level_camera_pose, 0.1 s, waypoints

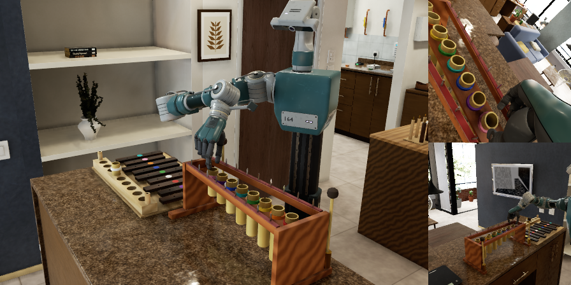R 2 460 1183, 0 100 -1, -47 -1 -88, 23, tips 15 21 124, 15 73 125, 7 44 74, -10 40 66, -21 39 59. Base. Camera 663, 0 32 95, 100 -1 0
R501615546500600499453499412023t500500500i500500500m500500500r500500500l500500500 B500500500

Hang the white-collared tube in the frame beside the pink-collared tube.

R500608546500600499453500412024t500498500i500501500l501500499
